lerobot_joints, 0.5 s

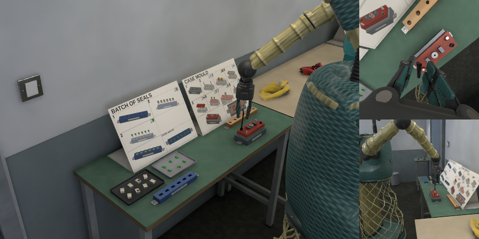R joints 121 22 40 109 -69 -49 -74, 685 -70 148, 0 0 -100, -63 -77 0, 30. Torso joints 707. Base. Camera -655 904 1058, 78 -37 -50, -43 -90 0
{"j1.pos": 121.1, "j2.pos": 22.1, "j3.pos": 40.3, "j4.pos": 109.5, "j5.pos": -68.6, "j6.pos": -49.2, "j7.pos": -74.5, "grip.pos": 27, "t1.pos": 706.8, "forward.pos": 0.0, "left.pos": 0.0, "turn_left.pos": 0.0}

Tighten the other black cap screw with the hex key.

{"j1.pos": 121.0, "j2.pos": 22.2, "j3.pos": 40.5, "j4.pos": 109.4, "j5.pos": -68.7, "j6.pos": -49.3, "j7.pos": -74.4, "grip.pos": 0, "t1.pos": 706.5, "forward.pos": 0.0, "left.pos": 0.0, "turn_left.pos": 0.0}
